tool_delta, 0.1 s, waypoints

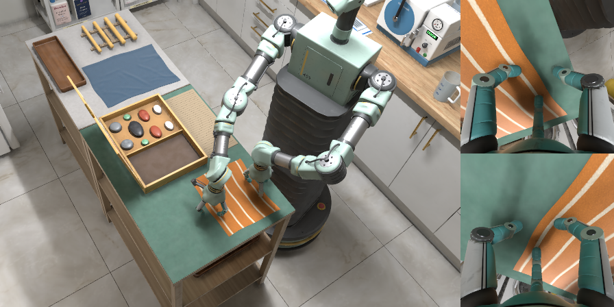R 60 1588 876, -7 100 -4, 84 9 54, 60, tips 0 -36 146, 35 18 146, -34 18 146. L 258 1587 1002, 6 100 4, 82 -8 56, 63, tips 0 37 146, 34 -18 146, -39 -19 146. Base. Camera 1604, 7 81 59, 100 -9 0

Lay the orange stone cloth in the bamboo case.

R500502504500500500496t500502501i498501501m502500501 L501498503499501500496t500498500i497500501m502498500 B500500500
